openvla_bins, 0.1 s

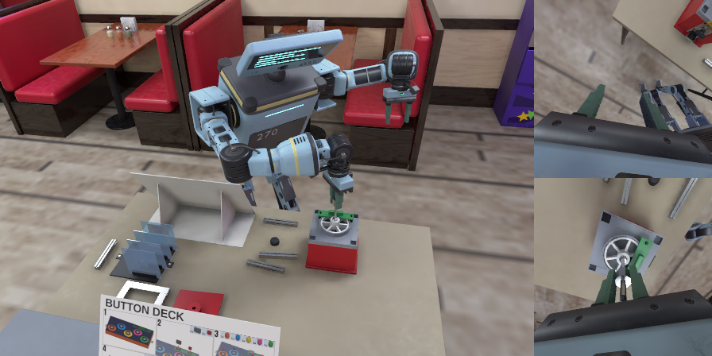R 226 80 1303, 5 81 58, -37 -53 76, 23. L 497 -222 1519, 6 90 44, -99 9 -5, 62. Base. Camera 1074, -5 -81 -58

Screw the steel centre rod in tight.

128 128 128 128 128 128 0 128 128 128 128 128 128 143 128 128 128
